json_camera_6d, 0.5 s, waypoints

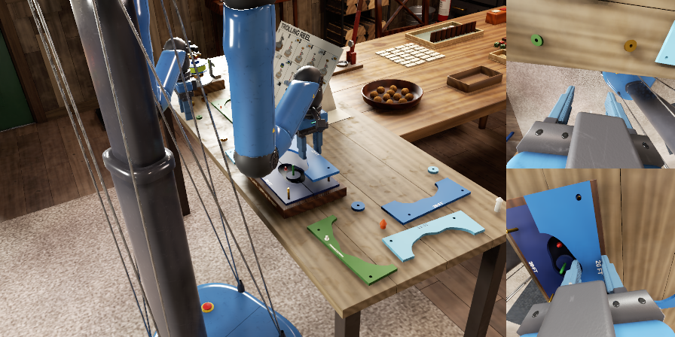R 165 -49 1413, 8 83 55, 90 -30 32, 40. L -227 -193 1672, 9 84 54, 37 48 -80, 59. Base. Camera 830, -8 -84 -54
{"right": {"position": [0.165, -0.049, 1.413], "rotation": [-0.430, -0.464, 0.774, 0.899, -0.299, 0.320], "gripper": 0.040}, "left": {"position": [-0.227, -0.193, 1.672], "rotation": [0.927, -0.266, 0.264, 0.365, 0.480, -0.798], "gripper": 0.059}, "base": [0.000, 0.000, 0.000]}

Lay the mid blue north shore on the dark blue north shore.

{"right": {"position": [0.167, -0.027, 1.427], "rotation": [-0.430, -0.465, 0.774, 0.899, -0.300, 0.320], "gripper": 0.030}, "left": {"position": [-0.227, -0.193, 1.672], "rotation": [0.927, -0.266, 0.264, 0.365, 0.480, -0.798], "gripper": 0.059}, "base": [0.000, 0.000, 0.000]}
